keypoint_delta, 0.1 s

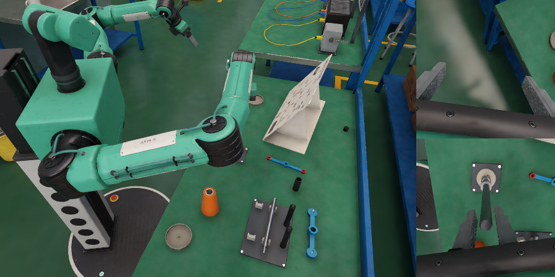R 99 681 813, -1 100 0, 99 1 -11, 26. L -111 630 1319, 41 86 31, 58 2 -81, 110. Base. Camera 921, -2 71 70, 100 2 0

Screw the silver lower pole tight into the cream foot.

R500500500500501501500501501 L500500500 B500500500
